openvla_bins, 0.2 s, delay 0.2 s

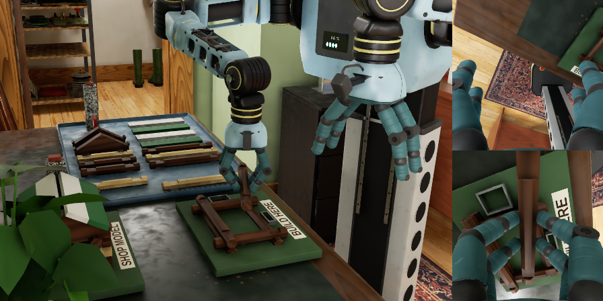R 36 65 1115, -2 93 37, 100 0 3, 14, tips 19 -15 130, 19 16 131, -19 15 130, -19 -15 130. L 194 5 770, -1 94 35, -72 -25 64, 112, tips 19 66 131, 19 -66 131, -19 -66 131, -19 66 131. Base. Camera 527, 1 -94 -35

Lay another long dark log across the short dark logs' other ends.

131 134 124 128 118 125 0 128 128 128 128 128 128 128 128 128 128 128 128 128 128 128 128 128 128 255 128 128 128 128 128 128 128 128 128 128 128 128 128 128 128
